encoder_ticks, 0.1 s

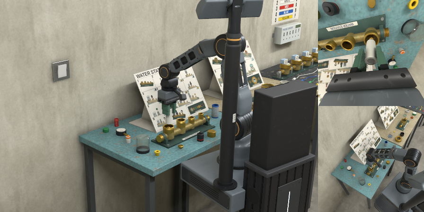R joints -15 4 119 0 56 3, 409 92 148, 0 0 -100, -20 98 0, 27. Torso joints 481. Camera -1162 1212 885, 78 -53 -35, -56 -83 0
1880,2098,3408,2049,2685,2084,27,481

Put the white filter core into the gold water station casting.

1879,2100,3410,2049,2680,2086,21,481
